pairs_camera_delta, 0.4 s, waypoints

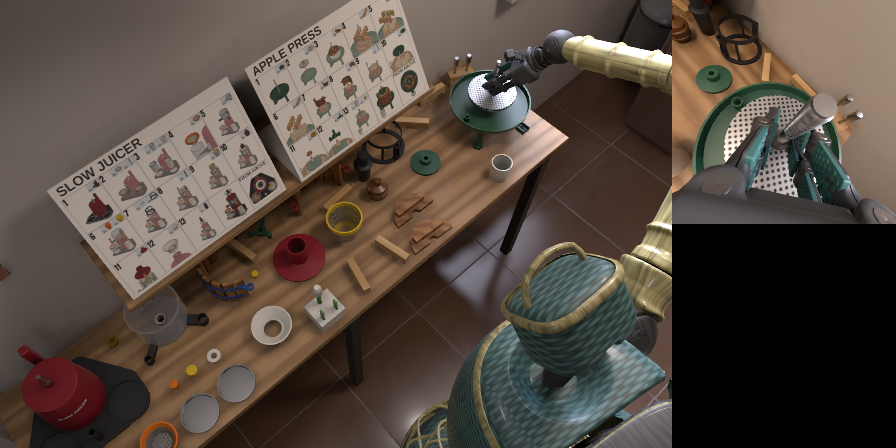R 457 -407 1806, -55 23 80, 31 -84 45, 22. Base. Camera 2323, -5 -50 -87

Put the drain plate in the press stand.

position x=+3 y=+17 z=+29 rotation rx=+0.0 ry=-0.7 rz=+0.0 grip=-13 | base forward=-1 left=+0 turn_left=+0.0
